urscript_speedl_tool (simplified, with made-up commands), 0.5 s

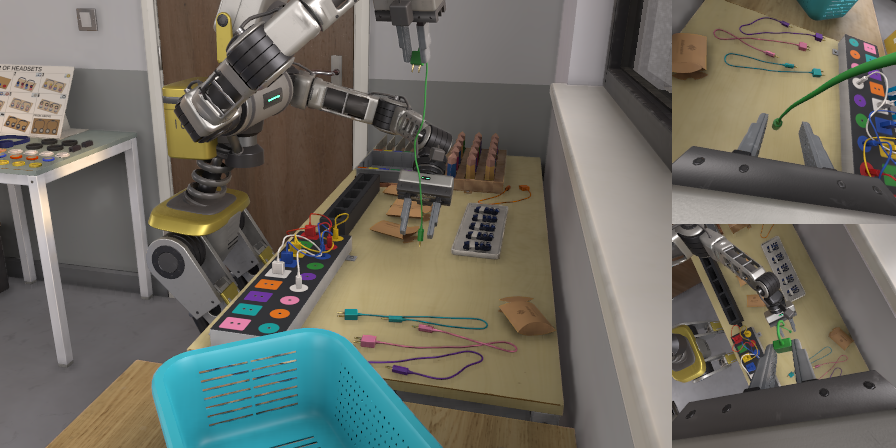R 143 114 1194, 21 91 37, 87 0 -49, 22. L 164 463 1241, -23 71 -66, -96 -6 26, 44. Base. Camera 1320, 0 34 94, 100 0 0

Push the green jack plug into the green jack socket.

right: speedl(in_tool([0.000, 0.000, 0.000, 0.00, 0.00, 0.00]), a=5)
right: rq_move(255)
left: speedl(in_tool([0.004, -0.014, 0.000, 0.04, 0.11, 0.04]), a=5)
left: rq_move(176)
set_base([0.000, 0.000, 0.000])
